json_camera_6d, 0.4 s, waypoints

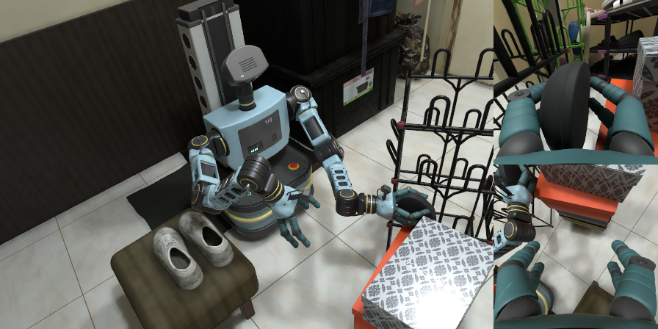R 156 156 953, 63 61 47, -33 76 -56, 102, tips 19 -59 131, 19 59 131, -19 59 131, -19 -59 131. L 527 130 1073, 96 5 -27, -21 75 -63, 36, tips 19 25 129, 19 -28 130, -19 -36 131, -19 25 131. Camera 1260, -17 -77 -62
{"right": {"position": [0.156, 0.156, 0.953], "rotation": [0.701, -0.198, -0.685, -0.328, 0.764, -0.556], "gripper": 0.102, "thumb": [0.019, -0.059, 0.131], "index": [0.019, 0.059, 0.131], "middle": [-0.019, 0.059, 0.131], "ring": [-0.019, -0.059, 0.131]}, "left": {"position": [0.527, 0.130, 1.073], "rotation": [-0.170, -0.665, -0.728, -0.210, 0.746, -0.632], "gripper": 0.036, "thumb": [0.019, 0.025, 0.129], "index": [0.019, -0.028, 0.130], "middle": [-0.019, -0.036, 0.131], "ring": [-0.019, 0.025, 0.131]}}

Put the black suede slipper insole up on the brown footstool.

{"right": {"position": [0.156, 0.156, 0.953], "rotation": [0.701, -0.198, -0.685, -0.329, 0.763, -0.557], "gripper": 0.102, "thumb": [0.019, -0.059, 0.131], "index": [0.019, 0.059, 0.131], "middle": [-0.019, 0.059, 0.131], "ring": [-0.019, -0.059, 0.131]}, "left": {"position": [0.468, 0.126, 1.040], "rotation": [-0.512, -0.344, -0.787, -0.220, 0.938, -0.267], "gripper": 0.021, "thumb": [0.019, 0.008, 0.124], "index": [0.019, 0.004, 0.118], "middle": [-0.019, -0.009, 0.125], "ring": [-0.019, -0.008, 0.115]}}
